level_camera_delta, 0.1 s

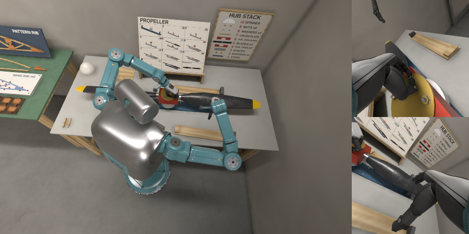R 267 906 549, 0 100 0, 31 0 95, 96, tips 15 -22 118, 21 115 118, 4 117 120. L 17 1031 720, 0 100 1, -97 -1 22, 1, tips 18 -34 106, 19 -57 107, 7 -45 63. Base. Camera 1199, 4 88 47, 100 -4 0

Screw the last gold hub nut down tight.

R501500500t500500500 L502501498499533500499t501491496i501509495m500500500 B500500500
